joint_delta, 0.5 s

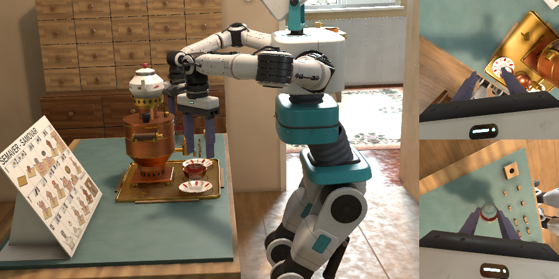R joints 104 54 -113 95 -83 78 -21, 487 -313 96, 0 0 -100, -87 50 0, 52. L joints 117 63 -112 118 102 -86 -82, 391 283 166, 0 0 -100, 71 -70 0, 72. Torso joints 330. Base. Camera 329 1913 675, 2 -96 -28, -100 -1 -4

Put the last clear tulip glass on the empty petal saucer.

R516494512515510521520494 B500500500
